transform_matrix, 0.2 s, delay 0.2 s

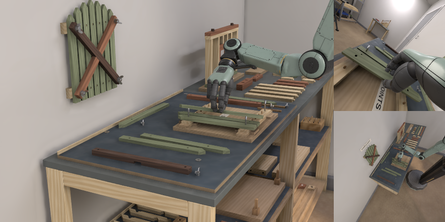R 523 63 81, 1 26 -96, 4 96 26, 24, tips 20 35 148, 31 77 150, 8 77 149, -13 51 68. Base. Camera -33 1626 580, 43 -86 -29, -90 -44 -2
matrix: -0.999 0.036 0.007 0.523 0.037 0.964 0.264 0.063 0.003 0.264 -0.965 0.081; gripper: 0.024; thumb: 0.020 0.035 0.148; index: 0.031 0.077 0.150; middle: 0.008 0.077 0.149; ring: -0.013 0.051 0.068
base: 0.000 0.000 0.000

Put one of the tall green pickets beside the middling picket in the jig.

matrix: -0.999 0.032 0.000 0.523 0.030 0.964 0.263 0.063 0.009 0.263 -0.965 0.074; gripper: 0.009; thumb: 0.022 0.053 0.143; index: 0.030 0.068 0.148; middle: 0.007 0.069 0.146; ring: -0.013 0.052 0.067
